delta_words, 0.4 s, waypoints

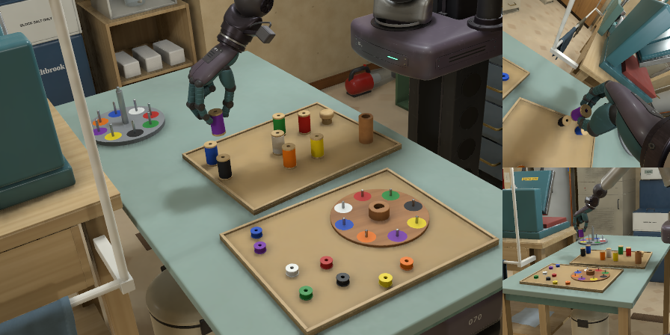R -125 561 1174, 0 100 0, -91 0 -42, 22, tips 15 28 124, 24 65 125, 6 65 125, -10 43 56, -22 42 51. Base. Camera 1501, -5 51 86, 100 10 0

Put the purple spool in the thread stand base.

R left 127 up 7 away 104 ccw 4 close 15t501510497i499494498m500495499r500499500l500500500 B500500500
